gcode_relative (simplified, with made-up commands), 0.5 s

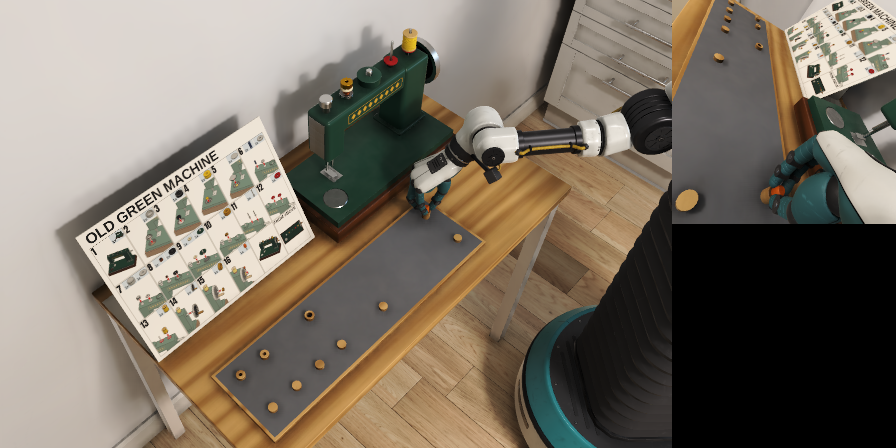R 600 -179 46, 0 1 -100, 97 25 0, 5, tips 15 36 125, 24 55 126, 7 56 126, -10 40 66, -22 39 60. Base. Camera 817 764 1222, -1 -61 -80, -100 1 0

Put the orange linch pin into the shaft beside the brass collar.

G91 G1 X-0.8 Y-0.8 Z32.8 A-0.2 B0.0 C-0.2 S0.0
M100 (thumb) 0.7 4.1 -1.4
M100 (index) 0.0 -0.9 -0.4
M100 (middle) -0.3 -2.4 -1.2
M100 (ring) 0.0 0.0 -4.4
M100 (little) 0.7 0.7 -5.0
